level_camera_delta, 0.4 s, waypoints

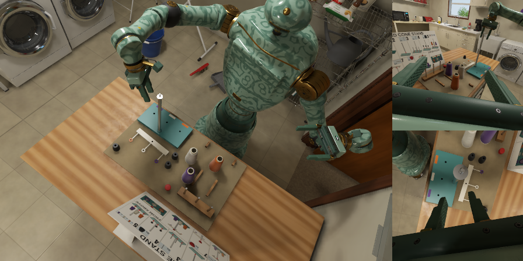R -72 712 516, 30 93 -19, -15 -15 -98, 40. L 497 676 341, -100 7 -6, -6 11 99, 110. Base. Camera 994, 13 88 46, 99 -15 0

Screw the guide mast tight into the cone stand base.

R533456480513458536500 L500500500 B500500500
